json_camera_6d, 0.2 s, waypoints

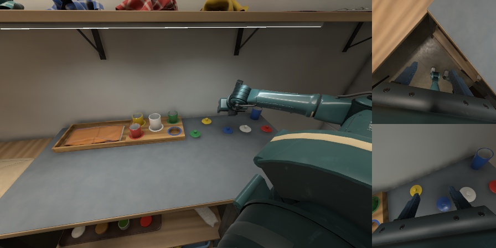R 203 -65 711, 5 16 99, 100 3 -6, 73. L -437 256 236, -9 74 67, 74 -39 54, 80. Base. Head -42 36. Camera 486, 0 -81 -59
{"right": {"position": [0.203, -0.065, 0.711], "rotation": [0.035, -0.987, 0.159, 0.998, 0.026, -0.056], "gripper": 0.073}, "left": {"position": [-0.437, 0.256, 0.236], "rotation": [-0.664, -0.545, 0.511, 0.741, -0.394, 0.543], "gripper": 0.080}, "base": [0.000, 0.000, 0.000], "head": [-0.731, 0.627]}

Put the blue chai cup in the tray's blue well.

{"right": {"position": [0.250, -0.071, 0.727], "rotation": [0.067, -0.985, 0.157, 0.994, 0.052, -0.100], "gripper": 0.073}, "left": {"position": [-0.437, 0.257, 0.237], "rotation": [-0.664, -0.545, 0.512, 0.741, -0.393, 0.544], "gripper": 0.080}, "base": [0.000, 0.000, 0.000], "head": [-0.731, 0.627]}
